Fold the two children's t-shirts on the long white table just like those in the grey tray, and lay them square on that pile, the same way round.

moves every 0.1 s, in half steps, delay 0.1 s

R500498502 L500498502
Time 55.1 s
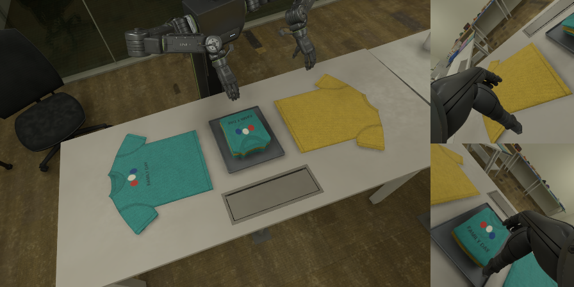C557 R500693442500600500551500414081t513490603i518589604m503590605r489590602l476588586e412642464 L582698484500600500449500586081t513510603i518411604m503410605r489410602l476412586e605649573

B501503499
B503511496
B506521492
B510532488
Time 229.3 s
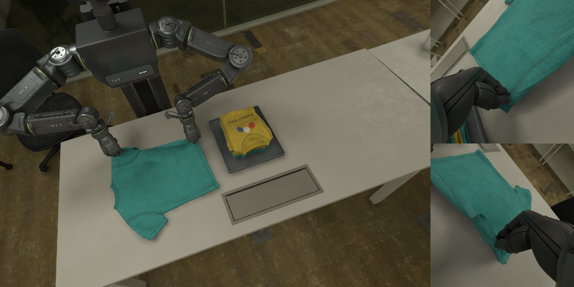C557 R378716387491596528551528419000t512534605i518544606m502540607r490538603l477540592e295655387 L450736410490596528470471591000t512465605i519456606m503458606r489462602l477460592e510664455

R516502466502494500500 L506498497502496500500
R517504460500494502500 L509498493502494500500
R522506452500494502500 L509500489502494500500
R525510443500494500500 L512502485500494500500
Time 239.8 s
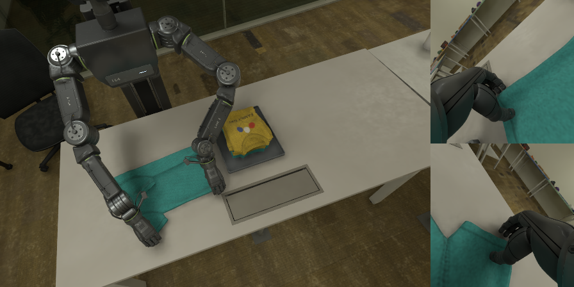C557 R417745307500600500567500426040t512513604i518566605m503566605r490566602l477568592e361674380 L475745353500600501460499592041t512488604i518434606m503434605r490434602l476432592e498668435

Rt501499500 L500502502
hold
Lt501499501
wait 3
Rt500505500i500495500m500495500r500495500l500494500 L499504504t501495500i500505500m500505500r500505500l501505500
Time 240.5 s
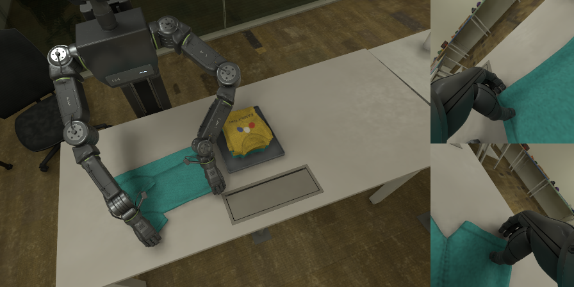C557 R417745307500600500567500426041t512513604i518566605m503566605r490566602l477568592e360674380 L475745353500600501460499592041t512487605i518434606m503434605r490434602l476432592e498668435

R495504507 L497504506t500494500
R493502509i500495500l500494500 L497502508i500506500m500505500r500505500l500505500
R493502509t500504500i500495500m500496500r500496500l500495500 L497502508t500495500i500506500m500505500r500505500l500505500
R491502509t501504500i500495500m500496500r500496500l500495500 L497504510t500494500i500506500m500505500r500505500l500505500
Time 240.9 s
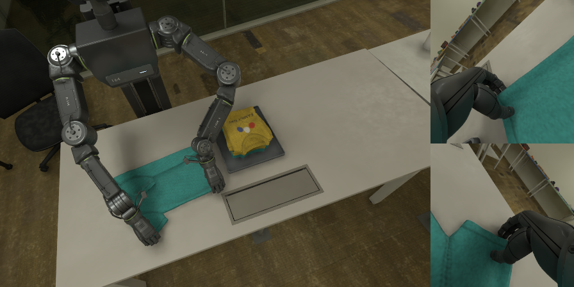C557 R417745308500600500567500426032t512516604i518561605m503561605r490562602l477561592e359674379 L475745354500600501460499592032t512484605i518440606m503439605r490439602l477437592e498668436

R493502511i500494500m500496500r500496500l500495500 L497504510t500494500i500506500m500505500r500505500l500505500
R491504511t500504500i500494500m500496500r500496500l500495500 L496504512t500493500i500506500m500505500r500505500l500505500
R491502511i500494500m500496501r500496500l500495500 L497504510t500493500i500506500m500505500r500505500l500505500
R491502511t500503501i500494500m500496501r500496500l500495500 L497504510t500493500i500506500m500505500r500505500l500505500
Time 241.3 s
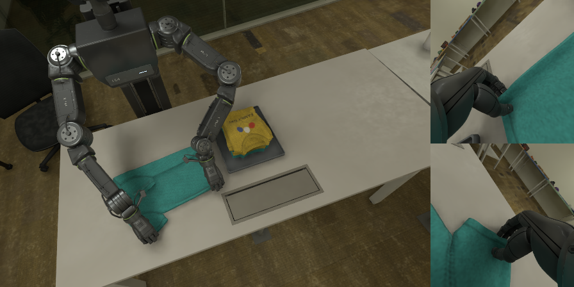C557 R416745309500600500568500426021t512521604i518554606m503556605r490557602l477555592e355674378 L475744356500600501460499592020t512478605i518447606m503446605r490445602l477444592e499668437

R491504511i500494500m500495500r500496500l500495500 L497504510t500493500i500506500m500506500r500505500l500505500
R493504511t500502501i500494500m500494500r500496500l500495500 L497504510t500492499i500507499m500506499r500505500l500505500
R493504511t500503501i500494500m500494500r500496500l500495500 L497504510t500492499i500507499m500506499r500505500l500505500
R493504509t500503500i500494499m500494499r500496500l500495500 L497504510t501492499i500506499m500505500r500506500l500505500
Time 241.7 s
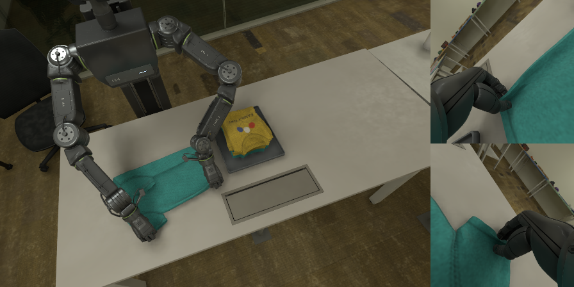C557 R415745310500600500567499426008t512527604i518547606m503550606r490552602l476549592e352674378 L474744357500600501460499592006t512472605i518454605m503453605r490451602l477450592e499668437

R493504509t501503500i500493498m500494499r500496500l500495500 Li500505499m500504500r500506500l500505500
R493504507t500504500m500494499r500496500l501495500 L499504508t501493499i500505498m500505500r500506500l500505500
Rm500494500r500496500l501495500 Lt500498500i499501500m500505500r500506500l500506500
Rt501504501m500494500r500496500 Lt500498499m500506500
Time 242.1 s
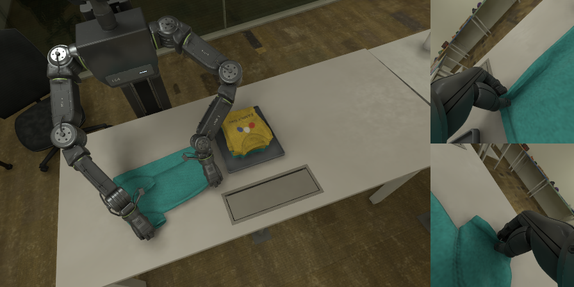C557 R414745311500600500568499426000t512531604i518543605m503544606r490547602l477543592e350673377 L474744358500600500460500592000t513469605i519456606m503457606r489458603l476456592e500668438

Rt501499500m500494499r500496500 L498504504t501484494i498509497m501504497l501503500
Rr500495500 Lt503470486i498517492m501508495
Rr500495500 Lt505461478i498523489m502510493
Rt502511497m501495498r500495500
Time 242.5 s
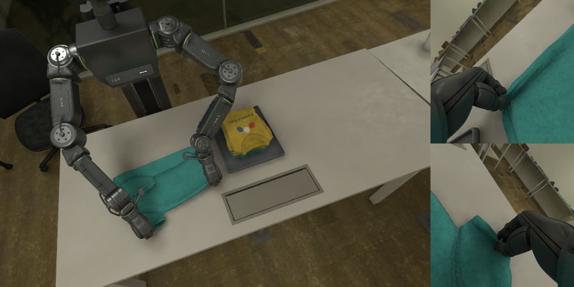C557 R414744311500600500568499426000t512529605i518542605m502541606r490542602l477540592e349673377 L474744358500600500460500592000t513467605i518455606m502458606r489462603l477460592e500668438

Rt503524491i498491496m502492496r500497500
Rt505536482i498484492m502489494 Lt505463478i497524488
Rt506537478i498482490m501488492 Lm503511494
Rt506537479
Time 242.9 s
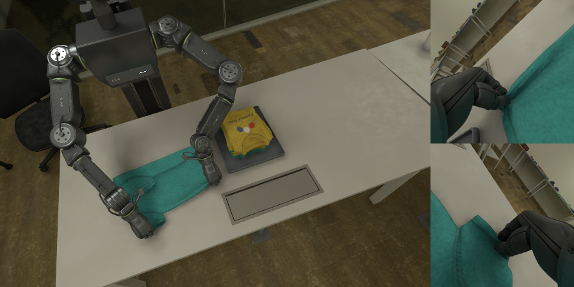C557 R414744311500600500567499426000t512531605i517543605m504541607r490538602l477540592e349673377 L473744358500600500460500592000t513466605i518455606m501459605r489462603l477460592e500668438

hold
hold
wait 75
R497494506 L500500502
R497484508 L498496504
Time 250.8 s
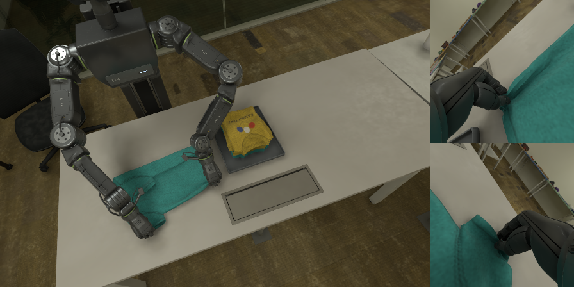C557 R414745311500600500567499426000t512533604i518543605m504541606r490538602l477540592e349673377 L474744358500600500460500592000t513465605i519455606m503458606r489462603l477460592e500668438

R495472509 L498492504
R494462513 L497488506
R492458517 L497486508
R489456521 L497484510
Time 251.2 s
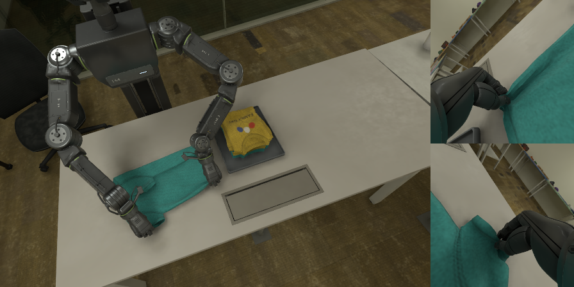C557 R414741311500600500567500426000t512533604i518543605m504542606r490538602l477540592e345671376 L473744358500600501460500592000t513465605i519455606m503458606r489462603l477460592e501668439

R489452525 L495482511
R487448526 L496482512
R485446534498502498500 L494480515496500499500
R483442540496504498500 L492480517494500497500
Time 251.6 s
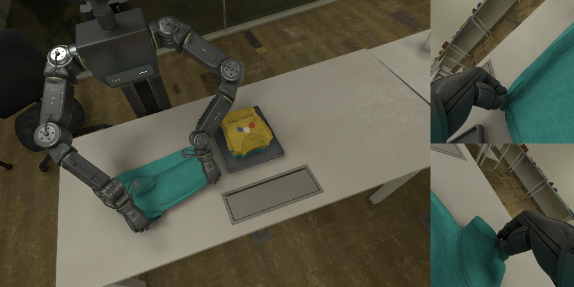C557 R412734315500600500567499426000t512533604i518543605m504542606r490538602l477540592e338668375 L473741360500600500460500592000t513465605i519455606m503458606r489462603l477460592e502666440

R478442548492508497500 L489480521490500497500
R475444555488510496500e433478505 L491480525487500494500
R472448563483514494500e428486511 L488482529481500492500
R469454571477516493500 L488482533477500489500
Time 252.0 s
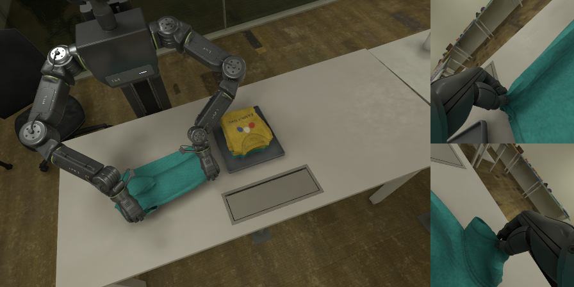C557 R409725321502600496565496424000t512533604i518543605m504542606r490538602l477540592e328664375 L472738362502600496460505592000t513465605i519455606m503458606r489462603l477460592e504666443

R466464576473520490500 L485486536471500488500
R465472580469524490500 L485490538467500488500
R465484584465526491500 L485494538466500485500e504526529
R465496584463528491500 L483498538464500485500e501528526
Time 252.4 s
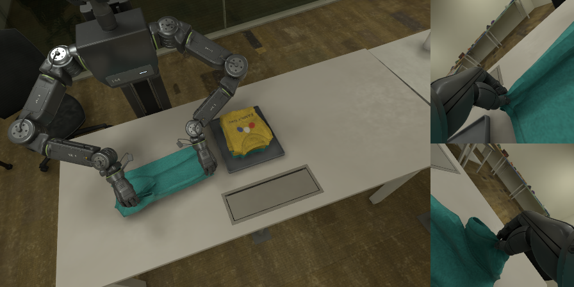C557 R404719333505598481556482419000t512533604i518543605m504542606r490538602l477540592e316665378 L470736367508598481461520590000t513465605i519455606m503458606r489462603l477460592e506669448

R467510582463526493500 L483502536464500485500e497532522
R468522579465526493500 L484506534466500485500e495534522
R473526565470522496500 L486508528471500488500e492532515
R489526555476514497500e504564531 L489508525477500491500
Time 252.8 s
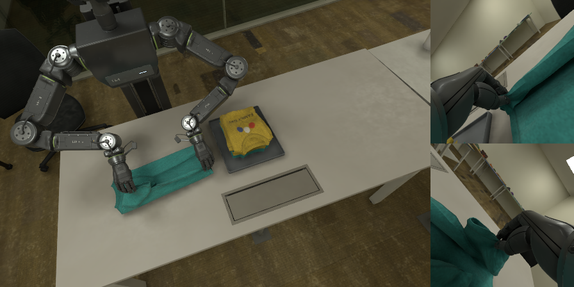C557 R398719345504592461543463418000t512533604i518543605m504542606r490538602l477540592e311672383 L468736372516591463464541584000t513465605i519455606m503458606r489462603l477460592e506673452

R498526548482510498500e501614573 L492508519481500493500
R487532539484512500500e492644612 L492510517483500494500e492530517
R473540537484516502500e491632618 L492512517483500494500e490534519
R467548536484516502500e493598604 L492514519485500494500e489536521
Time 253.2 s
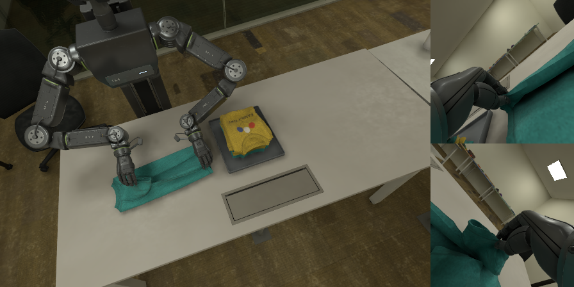C557 R397723353503587450536453420000t512534604i518543605m504542606r490538602l477540592e311688392 L466737375521585452466552578000t513465605i519455606m503458606r489462603l477460592e505678454

R475550537484512502500e497570582 L494514517487500494500e490532519
R484550532488508500500e501554571 L494516515489500495500e490528519
R488546527492506501500e502544563 L496516512e490526517
R489542523494504501500e503536555 L496514512494500497500e492522515
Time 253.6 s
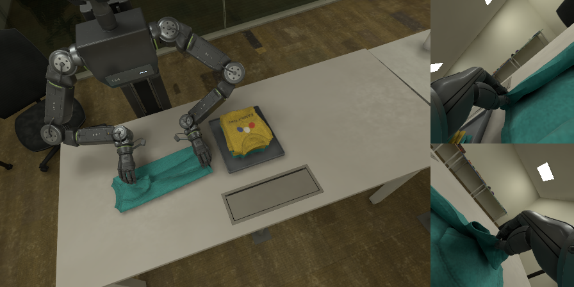C557 R392730358499582443530446421000t512534604i518544605m504541606r490538602l477540592e310702407 L465739378523581446468559574000t513465605i519455606m503458606r489462603l477460592e503683458

R492540519e502528547 L497512510e492518515
R492536515e501520538 L497510508e492516513
R494534513e502516533 L497510506e492516513
R497528510e503514525 L498508504e495514511
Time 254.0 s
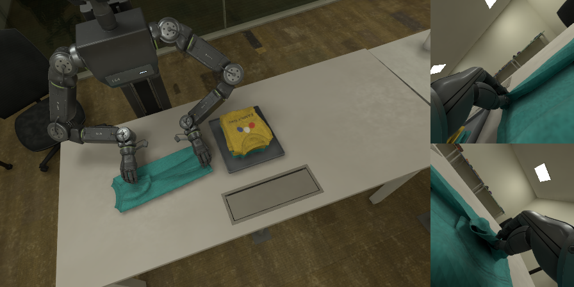C557 R391737361497581441529444422000t512534604i518544605m504541606r490538602l477540592e310707415 L465741379524579444468561572000t513465605i519455606m503458606r489462603l477460592e501686460

hold
R498508504 L498502502
hold
hold
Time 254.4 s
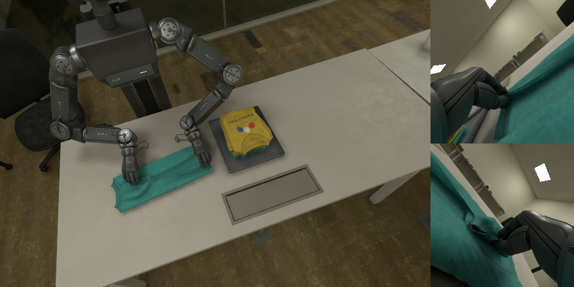C557 R391741362497581441529444422000t512534604i518544605m504541606r490538602l477540592e310708418 L465742379524579444468561572000t513465605i519455606m503458606r489462603l477460592e501688462

hold
hold
hold
R500498500
R500500498
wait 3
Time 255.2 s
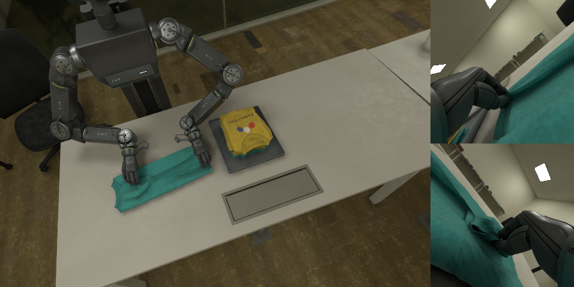C557 R391741361497581441529444422000t512534604i518544605m504541606r490538602l477540592e310708418 L464743379524579444468561572000t513465605i519455606m503458606r489462603l477460592e501688462

R497498506 L499498504
R495498511e498506516 Le499506510
R492498519e494508528 L499498506
R491498525e492510533 L497500506e496512516
R491498523e494508531 L497500506e496512516
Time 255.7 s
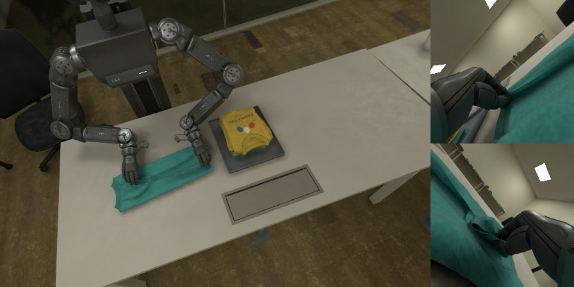C557 R390741363497581441529445422000t512534604i518544605m504541606r490538602l477540592e310709420 L464743380524579444468561572000t513465605i519455606m503458606r489462603l477460592e501689463

R492500519e494508528 L497500506e496512516
R494498513 Le496508512
R497498508
hold
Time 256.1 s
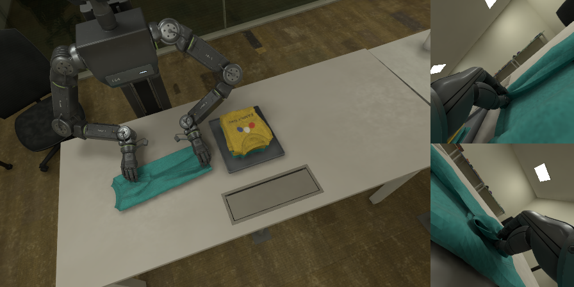C557 R389741366497581441529444422000t512534604i518544605m504541606r490538602l477540592e308710425 L464743380524579444468561572000t513465605i519455606m503458606r489462603l477460592e500690465

hold
hold
R498498502t505530483i498484492m501490494r499503500l499502501 L500496502t504468481i497520490m501509494r500498500l499498500
R498496504t502511495i499499498m499504499r499510501l497511502e502506512 L498494504t501488493i499503498m500496498r499491501l497489502e499504508
R497492506t501487500i499514501m501516500r498523501l498521501e501508520 L497492506t500513499i499486499m500484500r499480501l498479501e498506514
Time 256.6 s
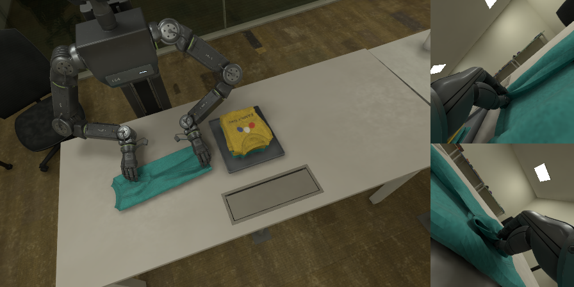C557 R389741366497581441529444422000t512534604i518544606m503541606r490538602l477540592e308710425 L464743380524579444468561572000t513465605i519455606m503458606r489461603l477460592e500691465

R497490506t501478501i500523500m501521500r500526501l500522500e503508525 L497490506t499523500i499481499m500481500r500473501l500479500e498508516
R495490509t501474501i500521499m501517499r500517499l501514499e501508524 L497490510t500527501i499481499m501484500r500481499e498508518
R495488509t500486500i500511499m501512499r502508499l501506499e499506524 L497488510t500515500m500489499r501491498l501493499e500506518
R494488513t500496500i500502500l502505499e499506526 L494488513t500505500i500496500m500494500r501498499l501494499e499506520
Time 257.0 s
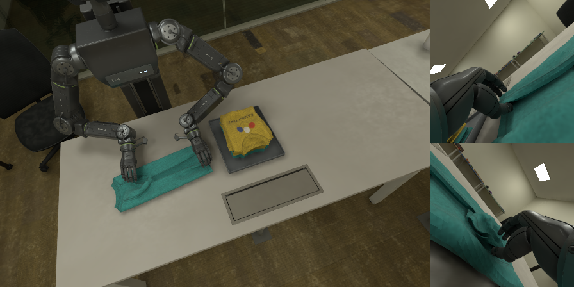C557 R388740367497581441529444422033t513517605i518564606m503560606r488564603l475563593e308711429 L464741381524579444468561572031t513483604i518438606m503440605r489436604l475438593e500692468

R494486515e499506526 L494486515t500502500l501496499e499506520
R492486519i500499500l501503499e496504528 L492486519i500501500r500499500e499506522
R492484519e496504528 L492484519e499506520
hold
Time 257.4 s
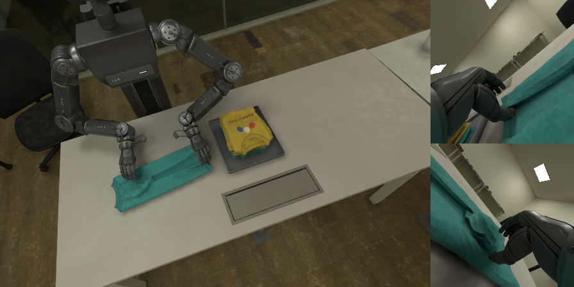C557 R387737369497581441529444422041t513512605i518566606m504566605r490566602l477568592e308712433 L463739383524579444468561573042t513488604i518434605m503434605r490434602l476432592e500693471

hold
R498498504 L498498504
hold
hold
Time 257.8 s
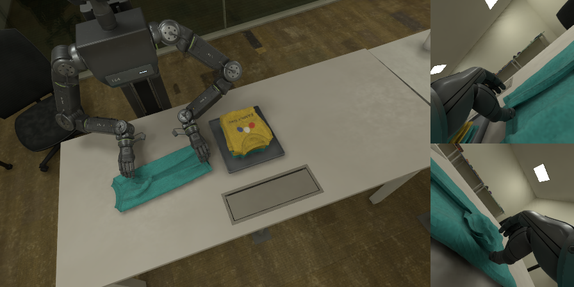C557 R387736371497581441529444422041t513512605i518566605m504566605r490566602l477568592e308713435 L462738385524579444468561572041t513488604i518434605m503434605r489434602l477432592e499693473

R498494504502498498500 L499496504500502500500
R499490506504494497500 L499494504502504500500e502500512
R499488506505492495500 L499492504502506500500e502500516
R499486506507490495500 L499490506504506501500e502500518
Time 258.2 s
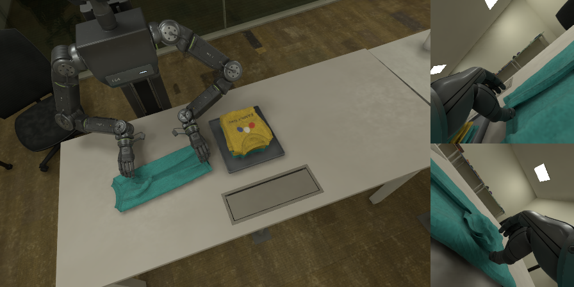C557 R387736371498581442530445422041t513512605i518566605m504566605r490566602l477568592e307712435 L462738385524579444469561573041t513488604i518434605m503434605r489434602l477432592e500693473

R498486504507488495500 L499490506504506501500
R496484501507486493500 L499488506504506501500
R498482502509484491500 L497486506504508501500
R498478504511484491500 L497486506504510502500
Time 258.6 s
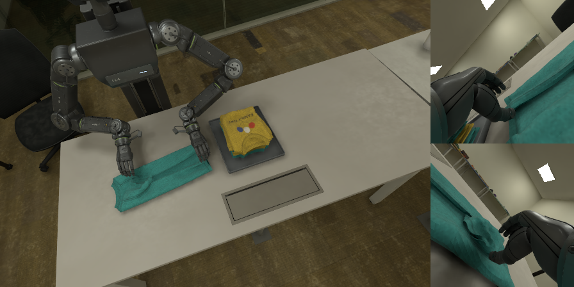C557 R387734372505583445533447422041t513512605i518566605m504566605r490566602l477568592e303710434 L462736386522581445471559575041t513488604i518434605m503434605r489434602l477432592e500692476

R499476504511480491500 L499484506506510503500
R501476504513478490500 L499482508506512503500
R504478502513474490500 L501480508508514501500
R506478503515472494500 L499480508508516501500
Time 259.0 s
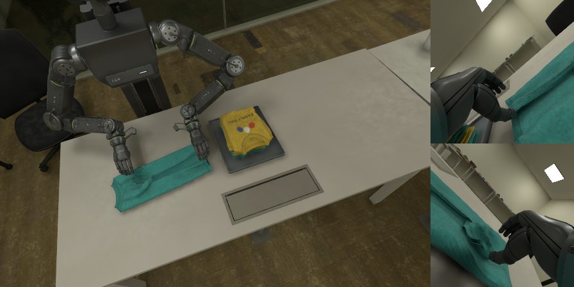C557 R387730372514586452539450422041t513512605i518566605m504566605r490566602l477568592e298706430 L462734387517582446475557578041t513488604i518434605m503434605r489434602l477432592e503689477

R510480501514470498500 L499480510510516501500
R514482500512470502500 L499482510510518503500
R525482497511468505500 L498480512512522502500
R535482494511466507500 L498482512512526502500
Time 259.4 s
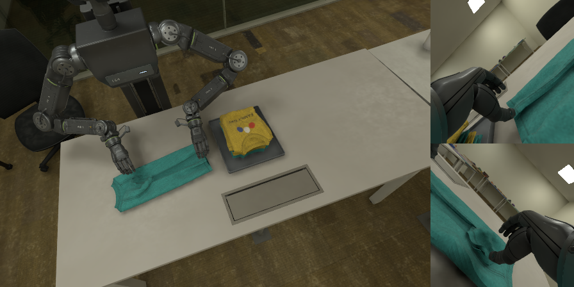C557 R389728372523589462550455426041t513512605i518566605m504566605r490566602l477568592e293700424 L462731388512585449482552583041t513488604i518434605m503434605r489434602l477432592e506684479

R547482492511464509500 L498480514512530500500
R558484489513462512500 L498482514514532500500
R568484487512458514500 L498482514516534498500
R574484485512456514500 L498482512516536498500
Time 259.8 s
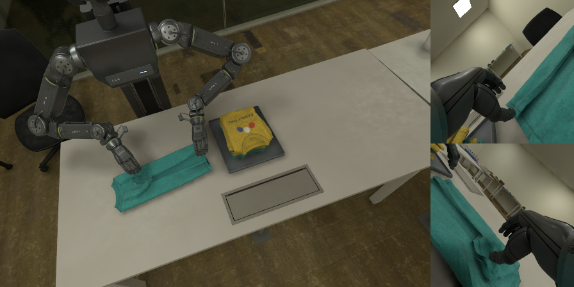C557 R396725371525593472566463435041t513512605i518566605m504566605r490566602l477568592e295696413 L461729390504589454495546589041t513488604i518434605m503434605r489434602l477432592e510677481

R580486486512456514500e564470409 L496482512516538498500
R584486487512456514500 L496482514516538498500
R586490491510458513500 L496484516516540498500
R585492495511460511500 L496486516516540498500
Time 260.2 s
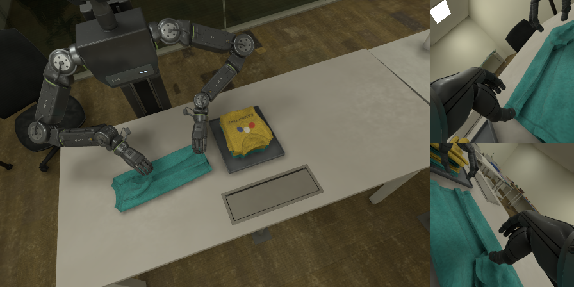C557 R409724369522596484583473450041t513512605i518566605m504566605r490566602l477568592e305692399 L461726392497593463514537592041t513488604i518434605m503434605r489434602l477432592e513669482

R583494499509462511500 L496488516516538498500
R581496500505466511500 L496490516516538498500
R580500502503470510500 L496492516517536496500
R580502506501474508500 L494494515515534496500
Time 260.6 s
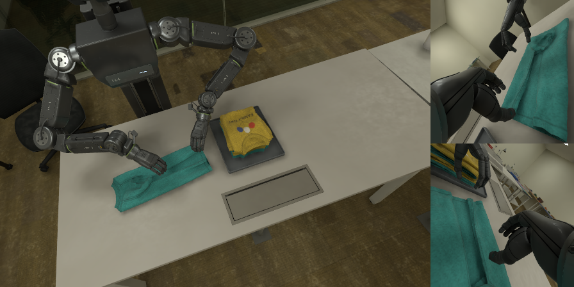C557 R422723369518598494593481468041t513512605i518566605m504566605r490566602l477568592e319688389 L460725395491596473535528589041t513488604i518434605m503434605r489434602l477432592e515662482

R580502508501476508500 L492496515513530494500
R576502508501476508500 L492500517511528493500
R573504509501478508500 L492502517511526491500
R569506509501478508500 L492504517511524491500
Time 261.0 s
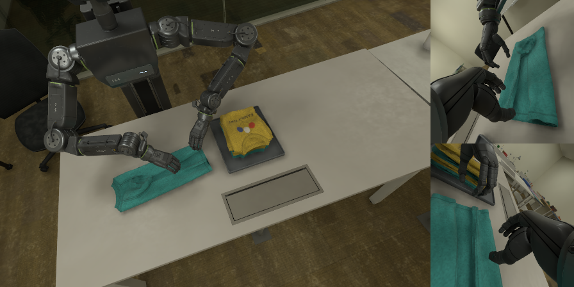C557 R435724370513599497598487482041t513512605i518566605m504566605r490566602l477568592e333687384 L459724397490598482551520584041t513488604i518434605m503434605r489434602l477432592e516656479

R565506508501480506500 L492504517511522491500e501480476
R561506510501482506500 L492504517509522493500e501480478
R555504509499484504500 L492504515509520493500
R551504509499486504500 L492506515509518495500
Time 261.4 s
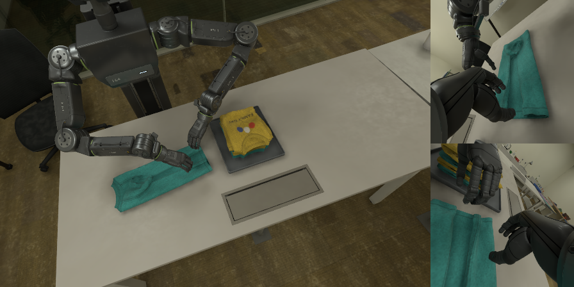C557 R447725371509600499599491494041t513512605i518566605m504566605r490566602l477568592e346685383 L458725400493599489562513577041t513488604i518434605m503434605r489434602l477432592e517653476

R545506508499488504500 L492506513507514495500
R539506507499488504500 L493506511507512495500
R533504508500490502500 L495504509504512497500
R529504508500490502500 L495504509504510497500
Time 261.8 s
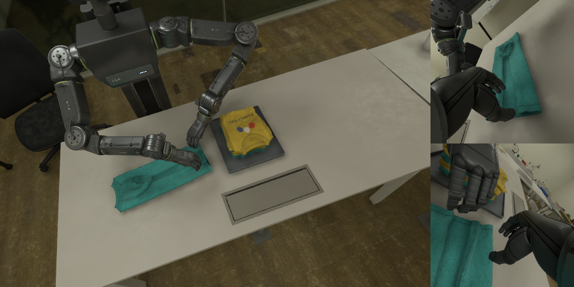C557 R455726372506600500600494501041t513512605i518566605m504566605r490566602l477568592e355683383 L458726402495600494569508572041t513488604i518434605m503434605r489434602l477432592e517652474

R527502508500492502500 L495504509504510497500
R524502505500494502500 L495504507504508497500
R522502505500494502500 L495502507502508496500
R518502504500494502500 L495502505502506498500
